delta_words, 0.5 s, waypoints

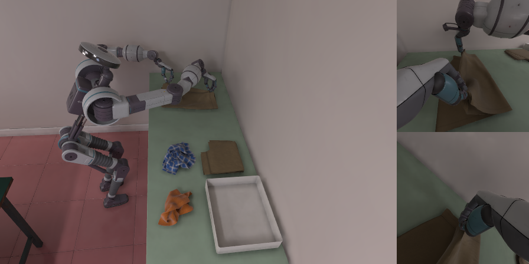R 176 1278 1897, 2 98 -19, 99 1 13, 0, tips 22 56 150, 30 68 153, 6 68 153. L -189 1241 1937, 7 81 -58, -99 0 -13, 0, tips 22 -51 152, 29 -67 154, 6 -64 153. Base. Camera 1371, 4 69 73, 100 -6 0

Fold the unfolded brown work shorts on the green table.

R down 29 away 22 tipaway 0t502513495i499487495m501495498 L left 7 down 50 away 35 tipnear 8 tipright 1t503482493i500514494m500504498 B500500500
